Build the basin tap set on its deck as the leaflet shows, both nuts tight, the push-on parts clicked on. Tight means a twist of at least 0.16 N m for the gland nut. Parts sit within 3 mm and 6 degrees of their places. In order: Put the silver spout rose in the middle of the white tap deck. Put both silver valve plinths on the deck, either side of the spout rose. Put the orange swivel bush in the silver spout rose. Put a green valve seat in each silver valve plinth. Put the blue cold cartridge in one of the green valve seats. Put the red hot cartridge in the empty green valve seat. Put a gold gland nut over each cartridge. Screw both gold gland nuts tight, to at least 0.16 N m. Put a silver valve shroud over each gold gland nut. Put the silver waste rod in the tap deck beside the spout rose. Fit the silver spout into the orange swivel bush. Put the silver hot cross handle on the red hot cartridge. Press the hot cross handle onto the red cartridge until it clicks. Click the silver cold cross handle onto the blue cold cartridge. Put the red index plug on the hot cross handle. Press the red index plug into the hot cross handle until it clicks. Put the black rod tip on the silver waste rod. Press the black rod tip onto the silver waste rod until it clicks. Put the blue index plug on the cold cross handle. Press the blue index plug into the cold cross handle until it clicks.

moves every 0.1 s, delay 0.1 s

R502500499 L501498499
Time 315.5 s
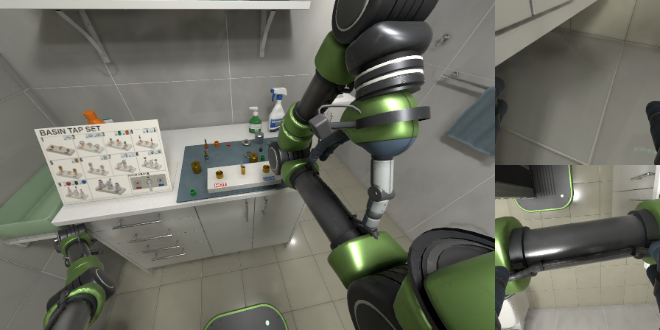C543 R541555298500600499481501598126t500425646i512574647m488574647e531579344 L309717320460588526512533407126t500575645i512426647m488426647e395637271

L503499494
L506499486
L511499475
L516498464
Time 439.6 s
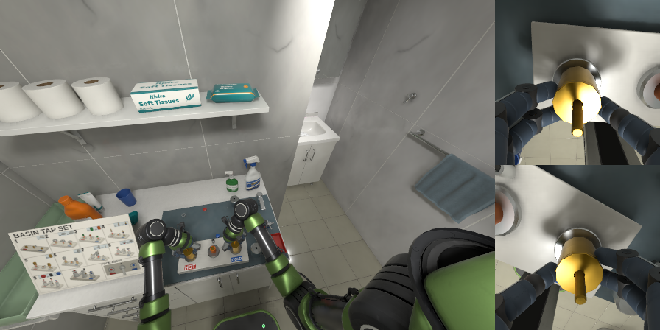C543 R487697327501600500576499565032t500476644i512524646m488525645e544660267 L435697318501600499599500515031t500525645i512474647m488480645e443661236

R501500500500547501500
R501500500500554501500i500475490
R501500500500557501500
R501500500500558501500
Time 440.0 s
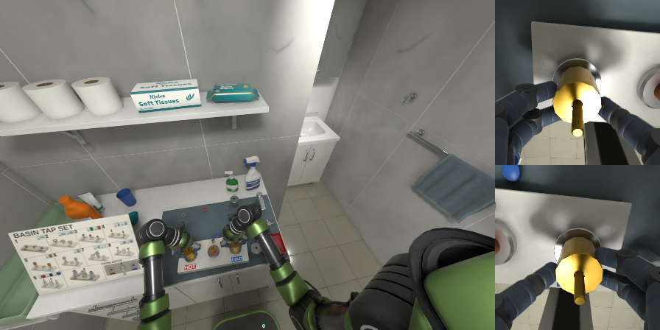C543 R486697327501600500596499527032t500476644i512524646m488525645e548661261 L435697318501600499599500515031t500525645i512474647m488480645e443661236

R501500499500559501500
R501500499501559501500 Lt500485495i500511498
R500500499501552502500
R500500499501535502500
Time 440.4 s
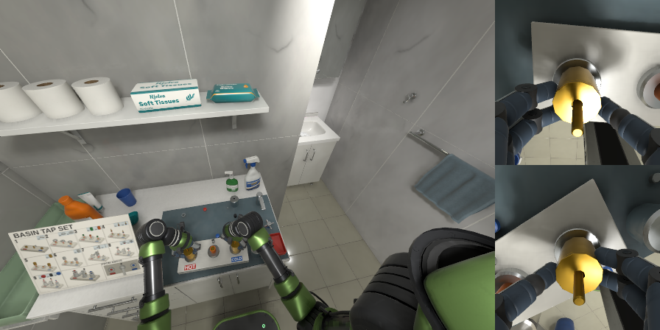C543 R487697327501600499590499457032t500476644i512524646m488525645e553661253 L435697318501600499599500515031t500525645i512474647m488480645e443661236

hold
hold
hold
hold
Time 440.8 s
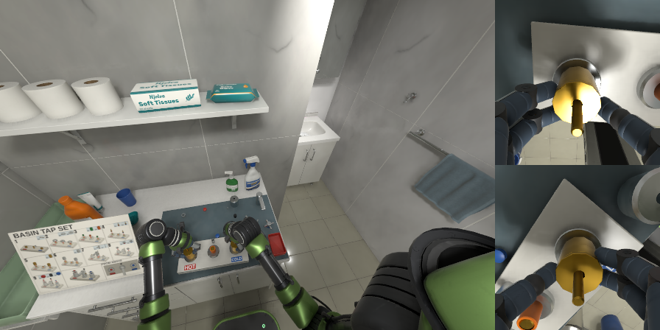C543 R486697327500600500578500438032t500476644i512524646m488525645e554661252 L435697318500600499599500515031t500525645i512474647m488480645e443661236

R500499499t500527489i500478493m500478493
R501498498501496500500t500512497i500490498m500490498
R501498498501482500500t500499500i500501500m500501500
R501499498501467500500t500498500i500502500m500502500
R500500499500455500500t500498499i500503500m500503500
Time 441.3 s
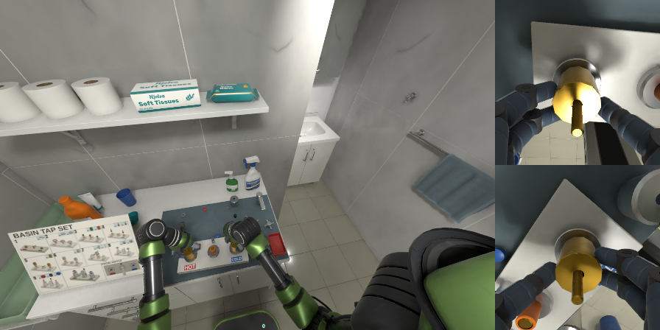C543 R487697327500600500581500441034t500474645i512524646m488525646e554661252 L435697318500600499599500515031t500525645i512474647m488480645e443661236

R500500500500450500500t500498499i500504500m500504500
R500500500500448500500
R500499500500450500500
R499499500500463500500i500502500
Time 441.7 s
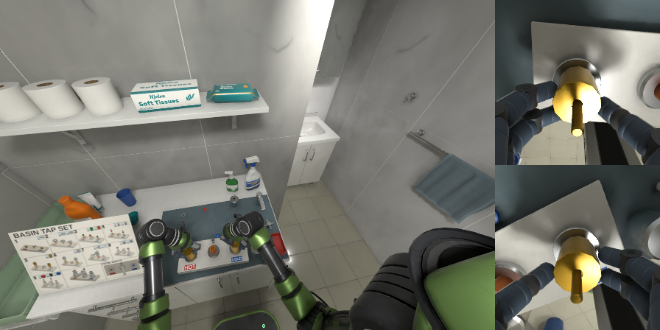C543 R487697327501600500600499496041t500470644i512528646m488529646e550661257 L435697318500600499599500515031t500525645i512474647m488480645e443661236

Rt500499501i500502500m500501500
hold
Rt500498501i500502500m500502500
Rt500498501m500502501
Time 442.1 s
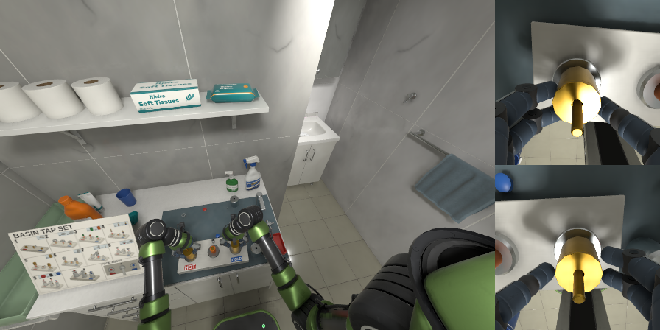C543 R486697327500600500598500521044t500469644i512530646m488530646e549661260 L435697318500600499599500515031t500525645i512474647m488480645e443661236

hold
Rt500504501i500496501m500496501
hold
Rt500505500m500495500
Rt500504500i500495500m500495500
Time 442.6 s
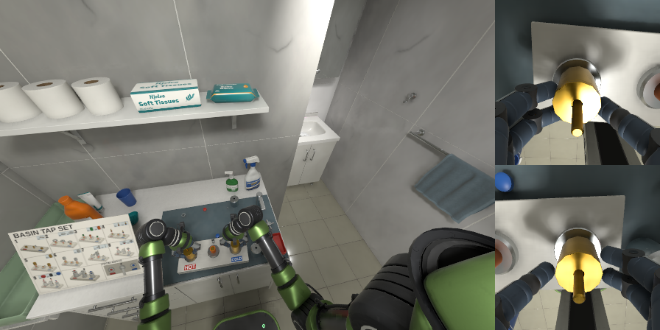C543 R486697327500600500598500521041t500471646i512529647m488529647e548661260 L435697318500600499599500515031t500525645i512474647m488480645e443661236

Rt500511497i500491498m500492498
Rt500525490i500481494m500481494 Lt500486496i500510498
Rt500534483i500473490m500473490
Rt500530486i500476491m500477491
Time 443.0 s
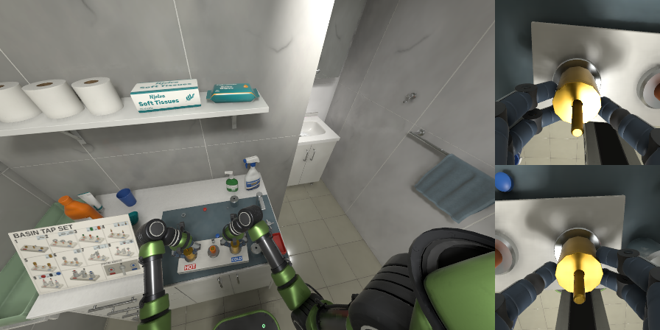C543 R486697327500600500598500521033t500475645i512525647m488525646e549661260 L435697318500600499599500515031t500525645i512474647m488480645e443661236

R501499500500504501500t500528488m500478492
R501499501500511501500t500526489i500477492
R501499501500521501500i500478493m500479493 Li500509498
R501499501500529501500t500526490
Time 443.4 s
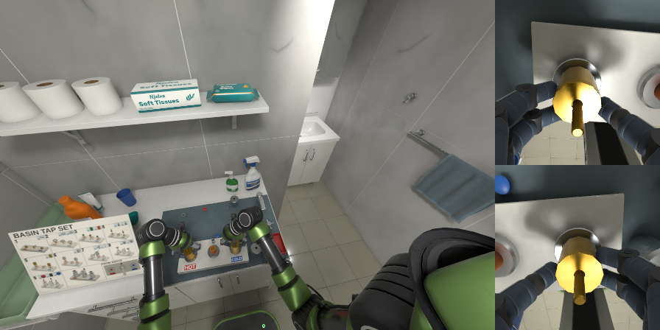C543 R486697327500600500599500512033t500475644i512525646m488525646e549661259 L435697318500600499599500515031t500525645i512474647m488480645e443661236

R501499501500535501500t500525490i500479493
R501499501500538501500
R501499500500533501500
Rm500480493
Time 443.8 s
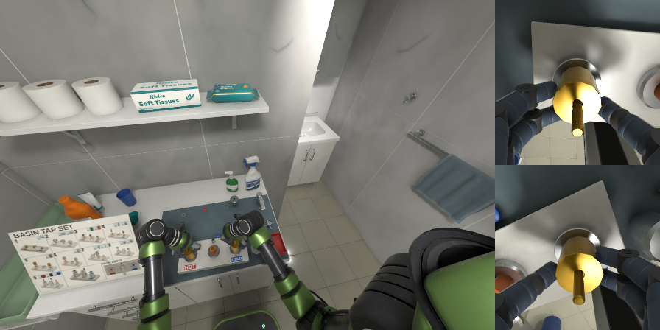C543 R486697327500600500598500478033t500475645i512525646m488525646e551661256 L435697318500600499599500515031t500525645i512474647m488480645e443661236

R501499500
hold
hold
hold
R501499500500500500500t500513496i500489497m500490497
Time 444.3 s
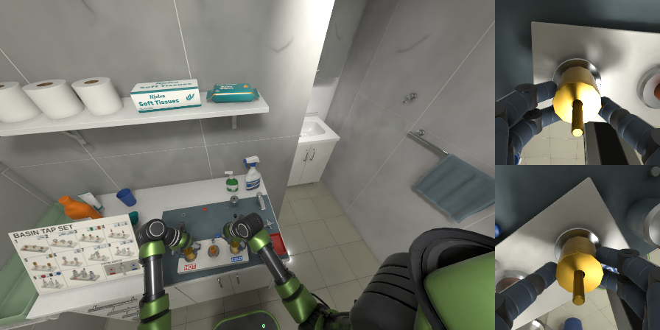C543 R486697327500600500594500466033t500475645i512525646m488525646e552661254 L435697318500600499599500515031t500525645i512474647m488480645e443661236

R502498500500496500500t500499500i500499500m500499500
R502498500500485500500t500499500i500501500m500501500
R501499500500473500500t500498500i500503500m500503500
R500500500500463500500t500498500i500504500m500504500
R500500500500461500500t500496500i500505500m500505500
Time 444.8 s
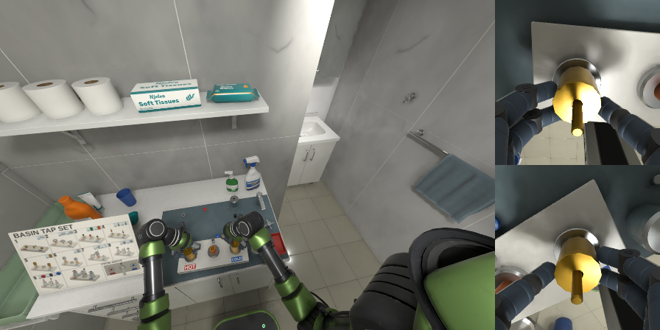C543 R487697327500600500599500483038t500472645i512527647m488527646e551661256 L435697318500600499599500515031t500525645i512474647m488480645e443661236

R500500500500470501500t500495500i500504500m500504500
Rt500497500m500503500
hold
R500500499500498500500
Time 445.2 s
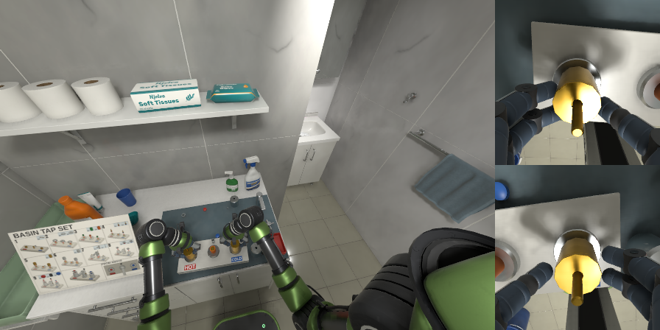C543 R487697327500600500599500514047t500467645i512531647m488531646e549661259 L435697318500600499599500515031t500525645i512474647m488480645e443661236

hold
hold
Rt500504500i500495500m500495500
hold
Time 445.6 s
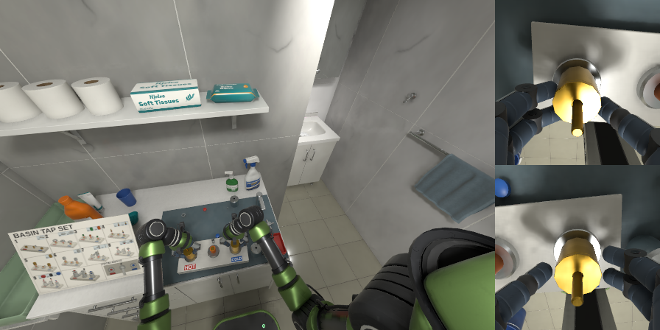C543 R487697327500600500599500515046t500468645i512531647m488531646e549661259 L435697318500600499599500515031t500525645i512474647m488480645e443661236

Rt500504500i500495500
Rt500504500i500495500m500496500
Rt500504500m500497500
Rt500508499i500494499m500494499
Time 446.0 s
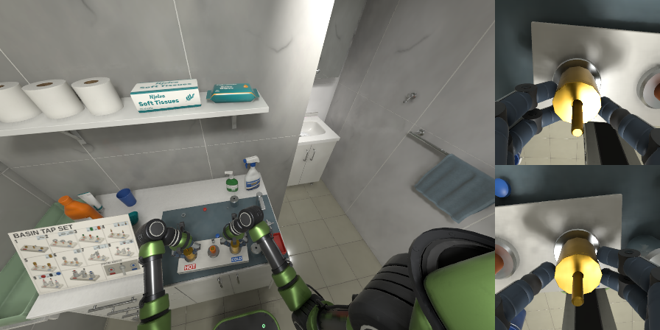C543 R487697327500600500599500515035t500473645i512525647m488525646e549661259 L435697318500600499599500515031t500525645i512474647m488480645e443661236

Rt500524491i500482494m500481494
Rt500537481i500470488m500470488
R500499499500504500500i500472488m500472488
R500499498500512500500t500533484i500473489m500472489
R501499498500527500500t500530487i500476491m500474491
R501499497500545500500t500528488i500477491m500475491
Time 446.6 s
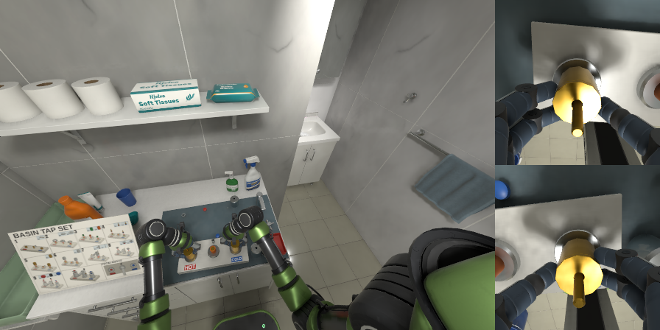C543 R486697327500600500599500511032t500475644i512523646m488525646e549661259 L435697318501600499599500515031t500525645i512474647m488480645e443661236

R500499497500549500500t500527489i500478492
R500499497501536501500t500526490i500480493m500476492
Rt500525490i500481493m500477492
Rt500524491m500479493
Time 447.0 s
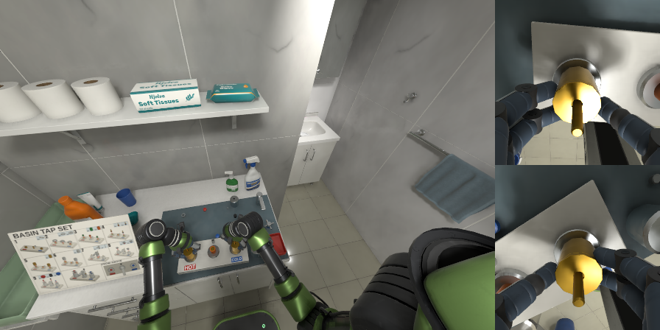C543 R487697327501600500594499466032t500475644i512523646m488525646e552661254 L435697318500600499599500515031t500525645i512474647m488480645e443661236

Rt500523491i500482494
Rm500480493
Rt500522492i500483494 Lt500490497i500507499m500509497
L499499503501499500500t500496499i500502500m500503499
L499498504501495500500t500501500i500499500m500499500
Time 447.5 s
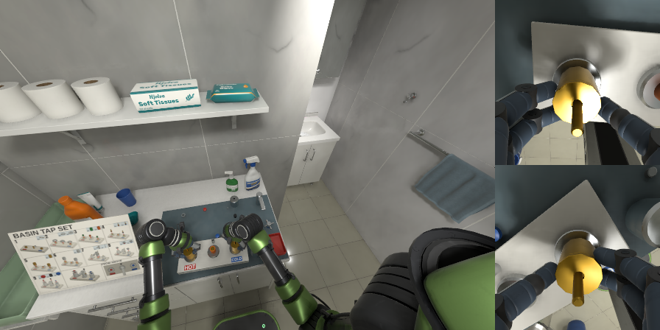C543 R487697327501600501593500464032t500475644i512523646m488525646e553661253 L435697318500600499599500515031t500525645i512473647m488480645e443661236

L499499505500476501500t500502500i500498500m500498500
L499499504500458501500t500503500i500497500m500497500
L500499502500460500500t500503500i500495500m500497500
L500499500501474500500t500505500i500495499m500494500
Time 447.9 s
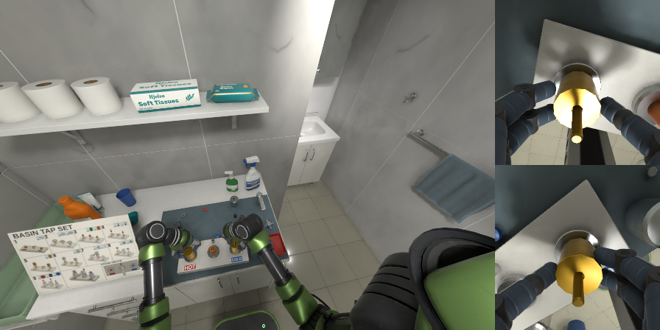C543 R487697327501600501593500464032t500475644i512523646m488525646e553661253 L435696319500600499589501546040t500529645i512470648m488474646e444661231

Li500497499m500493500
Li500499499m500494501
Lm500497501
hold
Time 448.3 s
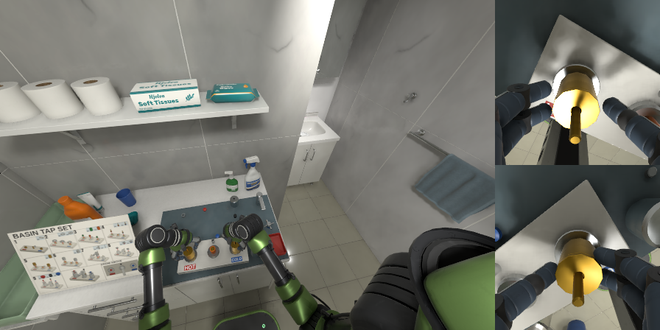C543 R487697327501600501593500464032t500475644i512523646m488525646e553661253 L435696319500600500584500554048t500533645i512468647m488468647e445661230

hold
hold
L500500497
hold
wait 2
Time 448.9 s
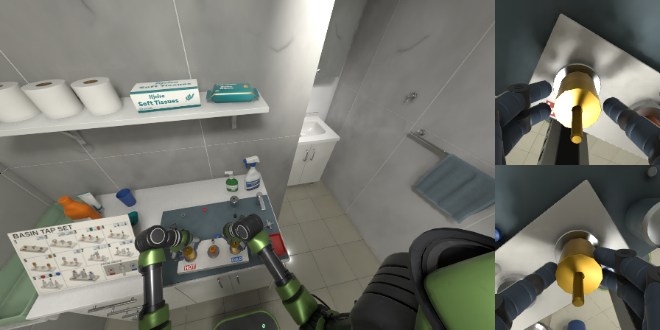C543 R487697327501600501593500464032t500475644i512523646m488525646e553661253 L435697319500600500584500554048t500533645i512468647m488468647e445661229

hold
Lt500496500i500505500m500505500
hold
Lt500496500i500505500m500505500
Lt500496500i500505500m500505500
Lt500496500i500504500m500504500
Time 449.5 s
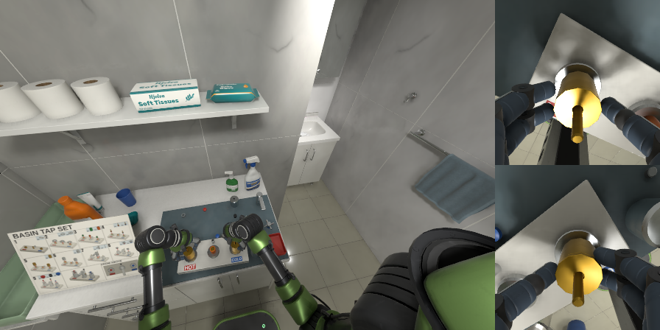C543 R487697327501600501593500464032t500475644i512523646m488525646e553661253 L435697319500600500584500554040t500529645i512472647m488472647e445661229

Li500503499m500503499
Lt500483494i500513496m500512496
Lt500468486i500524491m500524491
Lt500463481i500529488m500528489
L500498499500501500500t500466483i500528489m500526490
